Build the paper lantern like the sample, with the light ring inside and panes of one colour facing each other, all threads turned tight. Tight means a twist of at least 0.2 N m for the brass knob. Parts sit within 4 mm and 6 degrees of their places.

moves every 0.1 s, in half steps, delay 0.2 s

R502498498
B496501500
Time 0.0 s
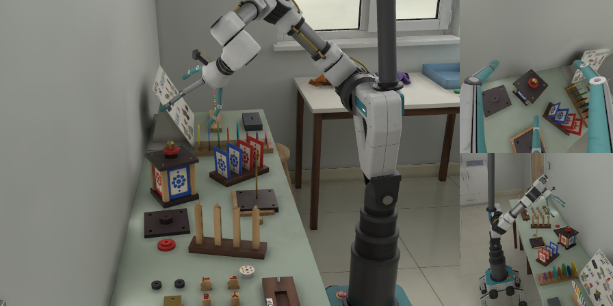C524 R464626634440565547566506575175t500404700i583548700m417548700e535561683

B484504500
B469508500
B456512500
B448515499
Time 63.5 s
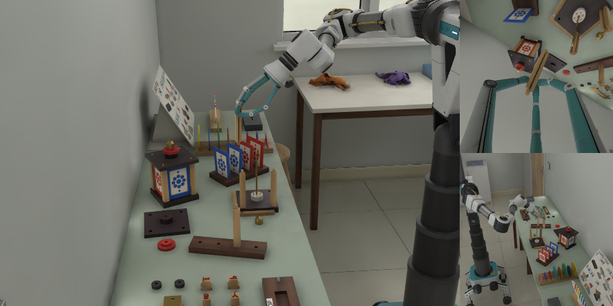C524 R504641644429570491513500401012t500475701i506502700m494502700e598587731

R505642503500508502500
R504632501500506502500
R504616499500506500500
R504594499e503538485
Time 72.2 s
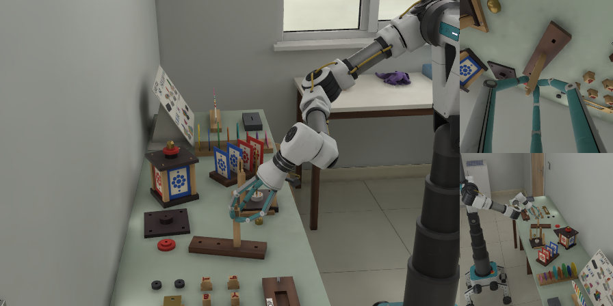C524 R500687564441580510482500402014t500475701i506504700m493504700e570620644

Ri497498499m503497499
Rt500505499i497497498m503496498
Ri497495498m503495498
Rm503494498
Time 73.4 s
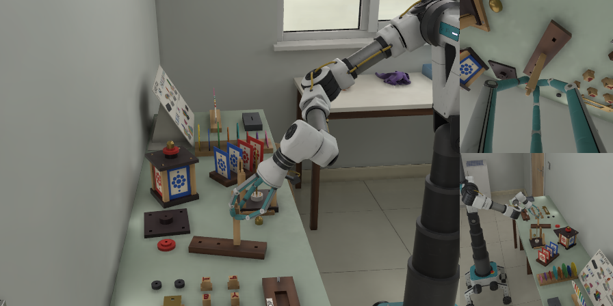C524 R500684564441580510482500402012t500476701i506503700m494503700e569619644

R527388535502462500500e473446601
R537378556500454500500e478440629
R546378570500450500500e488440647
R553386585500448500500e503440658
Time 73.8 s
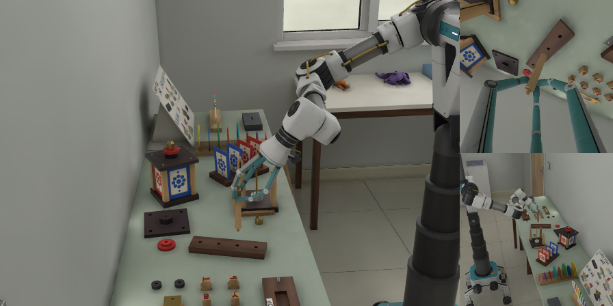C524 R502670567440580502497500400012t500476701i506503700m494503700e566614653

R559394592500448500500e516438664
R560402600500448500500
R559412605502448500500
R558422607502448500500
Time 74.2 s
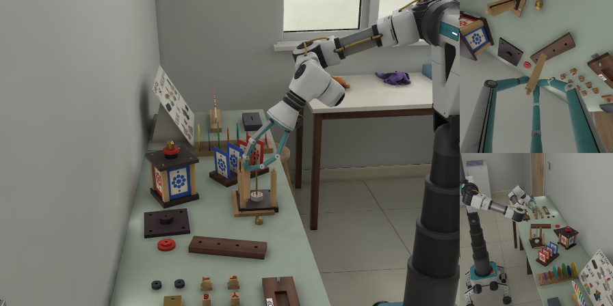C524 R510653579442580485525500403012t500476701i506503700m494503700e565605677

R554430608502448500500
R550440610500448500500
R546448611500448500500
R542462612500446500500
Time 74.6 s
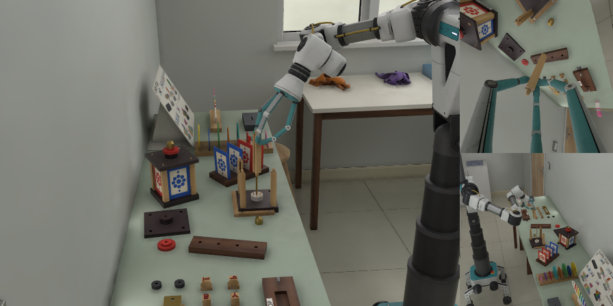C524 R519641595448580470551500414012t500476701i506503700m494503700e574595703

R538470609500446500500
R533482608500446500500
R529492606500448500500
R524504603500448500500
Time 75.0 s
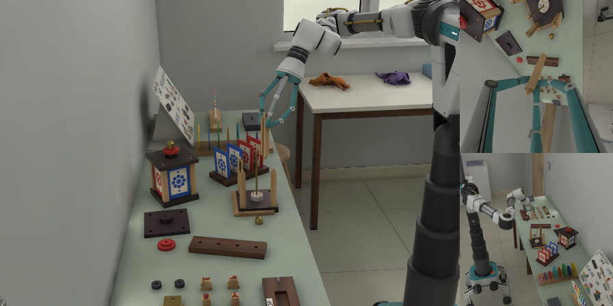C524 R525636610457580458571500429012t500476701i506503700m494503700e590586725

R518516600500448500500
R513534597500448500500
R508550594500446500500
R505572589500446500500
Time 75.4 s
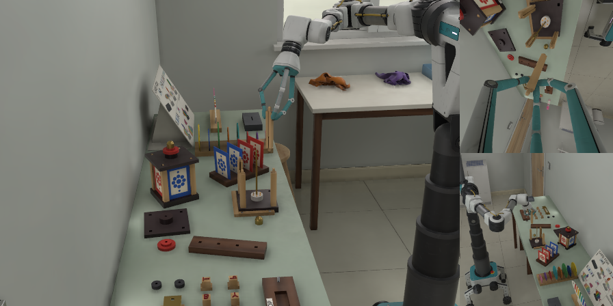C524 R530637627471580448587500452012t500476701i506503700m494503700e607580737

R502592581500448500500e511510504
R497612570500452500500e493518495
R497628558500458502500e481530487
R496634542500464502500e472538481
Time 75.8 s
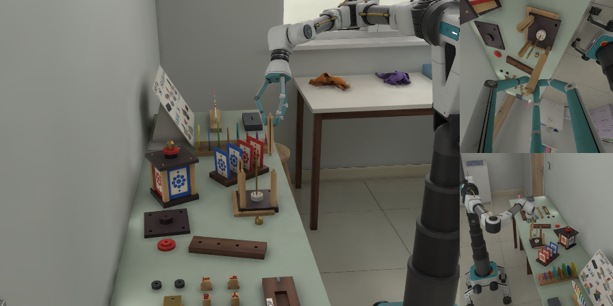C524 R532649642489580441598500481012t500476701i506503700m494503700e613579740

R498630529500472502500e469544478
R500614518500480502500e469538478
R500596510502486500500
R501570504502490502500
